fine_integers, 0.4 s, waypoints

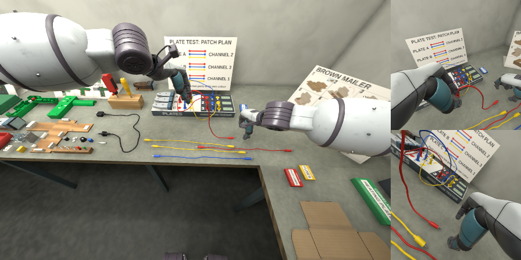R 647 -222 839, 2 -3 -100, 100 10 2, 35, tips 21 20 153, 21 96 155, 9 54 93. L 657 51 1027, -10 -39 -92, -99 12 6, 0, tips 23 -43 153, 26 -69 155, 9 -56 78. Base. Camera 222 3 1353, 63 3 -78, 4 -100 0
64703,-22231,83869,20863,22952,-144,3489,2131,2004,15314,2148,9641,15479,894,5427,9296,65746,5132,102739,18542,-20699,3222,0,2257,-4281,15289,2563,-6907,15496,880,-5601,7846,0,0,0

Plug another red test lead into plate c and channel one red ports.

65127,-22814,84269,20366,23701,-220,1620,2129,3339,15318,2291,8371,15484,895,5429,9309,65868,2135,105739,18473,-20684,3256,1,2630,-5893,14779,2745,-5431,14961,880,-5603,7835,15,-29,-2
